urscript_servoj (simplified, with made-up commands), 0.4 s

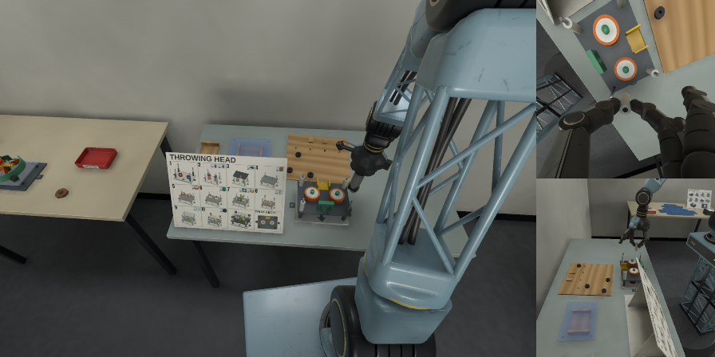R joints 7 17 -16 132 9 30 11, 495 -169 1025, 3 -2 -100, 75 -66 3, 12, tips 0 -19 176, 30 100 175, 0 16 178, -30 99 175. Torso joints 568. Base. Camera 14 194 1713, 61 -8 -79, -12 -99 0
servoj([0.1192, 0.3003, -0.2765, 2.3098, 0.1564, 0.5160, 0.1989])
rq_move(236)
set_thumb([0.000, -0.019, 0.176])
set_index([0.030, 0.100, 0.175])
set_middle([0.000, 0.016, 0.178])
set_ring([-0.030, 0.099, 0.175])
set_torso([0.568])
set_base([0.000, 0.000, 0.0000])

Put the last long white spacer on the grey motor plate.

servoj([0.1174, 0.2819, -0.2819, 2.3846, 0.1552, 0.4689, 0.2066])
rq_move(255)
set_thumb([0.000, -0.011, 0.173])
set_index([0.030, 0.099, 0.175])
set_middle([0.000, 0.004, 0.173])
